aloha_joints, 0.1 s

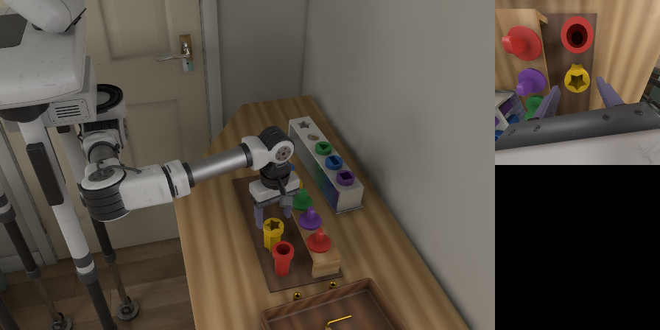R joints 92 103 -84 102 -77 93 -93, 621 -317 119, 0 -1 -100, -97 -24 0, 68. Torso joints 589. Camera 378 -1072 943, 18 75 -64, 97 -24 -1
[1.608, 1.796, -1.461, 1.785, -1.336, 1.628, -1.615, 0.62, 0.589]

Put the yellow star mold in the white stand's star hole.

[1.605, 1.775, -1.487, 1.796, -1.362, 1.606, -1.607, 0.62, 0.589]
